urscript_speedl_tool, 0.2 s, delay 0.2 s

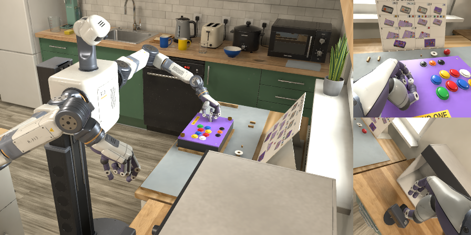R -143 580 782, 0 100 0, 100 0 5, 35, tips 15 22 124, 23 72 126, 6 72 125, -10 41 66, -21 39 60. L 196 811 1587, -14 79 -60, -97 1 24, 2, tips 18 -33 107, 19 -57 108, 6 -44 68, -10 -42 60, -21 -40 54. Camera 897, 1 45 89, 100 -2 0

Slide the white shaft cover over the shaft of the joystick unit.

speedl(in_tool([0.000, 0.000, 0.000, 0.00, 0.00, 0.00]), a=5) # right
rq_move(161) # right
set_thumb([0.000, 0.000, 0.000]) # right
set_index([0.000, 0.000, 0.000]) # right
set_middle([0.000, 0.000, 0.000]) # right
set_ring([0.000, 0.000, 0.000]) # right
set_little([0.000, 0.000, 0.000]) # right
speedl(in_tool([0.006, 0.000, -0.007, 0.00, 0.00, 0.00]), a=5) # left
rq_move(196) # left
set_thumb([-0.005, 0.062, -0.004]) # left
set_index([-0.007, -0.082, -0.005]) # left
set_middle([0.000, 0.000, 0.009]) # left
set_ring([0.000, 0.000, 0.009]) # left
set_little([-0.002, 0.000, 0.015]) # left
